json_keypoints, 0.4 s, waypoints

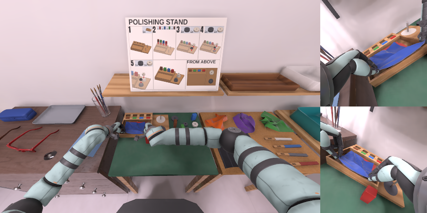R 494 93 83, 9 37 -92, 99 0 10, 0, tips 11 36 105, 15 44 106, 5 38 53. L 514 229 60, 10 -30 -95, -99 -1 -10, 0, tips 13 -39 104, 14 -50 105, 6 -37 54. Base. Head 0 37. Camera 141 1 642, 72 0 -69, 0 -100 0
{"right": {"points": [482.6, 48.3, 193.5, 484.0, 93.3, 81.8, 503.9, 93.3, 83.8], "thumb": [11.0, 36.4, 105.2], "index": [15.1, 44.1, 105.8], "middle": [5.3, 37.8, 53.0]}, "left": {"points": [502.0, 265.5, 173.8, 504.0, 228.8, 59.2, 523.9, 228.9, 61.2], "thumb": [12.9, -38.5, 104.3], "index": [13.6, -50.3, 105.2], "middle": [5.6, -37.2, 54.3]}, "base": [0.0, 0.0, 0.000], "head": [-0.002, 0.650]}

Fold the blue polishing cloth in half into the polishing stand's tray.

{"right": {"points": [490.2, 49.1, 196.9, 491.4, 94.1, 85.2, 511.3, 94.1, 87.2], "thumb": [14.3, 53.1, 98.8], "index": [16.7, 27.2, 99.0], "middle": [5.3, 37.8, 52.9]}, "left": {"points": [506.1, 266.3, 176.0, 508.1, 229.5, 61.3, 528.0, 229.6, 63.4], "thumb": [12.9, -44.2, 102.3], "index": [14.3, -44.8, 103.7], "middle": [5.5, -37.0, 53.9]}, "base": [0.0, -0.1, 0.000]}
